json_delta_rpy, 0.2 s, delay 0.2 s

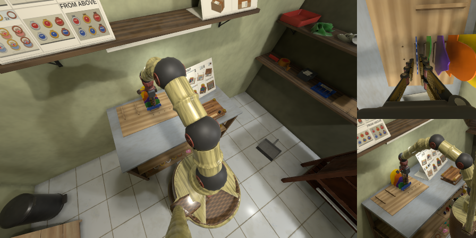R 703 26 92, 0 0 -100, 100 -6 1, 14. Base. Camera 41 158 873, 46 -26 -85, -49 -87 0

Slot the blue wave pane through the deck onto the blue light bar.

{"arm": {"position": {"x": 0.3, "y": -1.9, "z": -0.7}}}
